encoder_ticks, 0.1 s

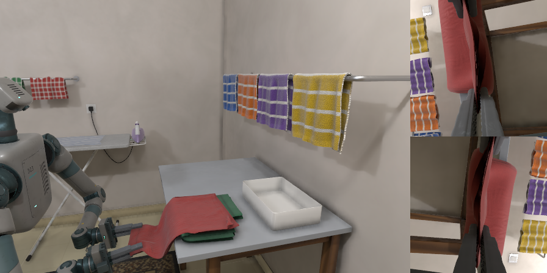R joints 22 32 -93 122 -78 -85 1, 466 -70 724, 98 12 14, -14 -2 99, 7. L joints 22 32 -93 122 -77 -85 1, 465 73 723, 98 -12 14, 14 -1 -99, 7. Torso joints 556. Base. Camera 515 -966 1392, 23 94 -24, 97 -24 0
2299,2411,995,3436,1163,1079,2064,7,2300,2414,992,3440,1167,1076,2062,7,556,0,0,2048

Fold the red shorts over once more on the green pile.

2299,2412,994,3439,1165,1079,2060,5,2300,2414,992,3443,1167,1076,2059,4,557,0,0,2048
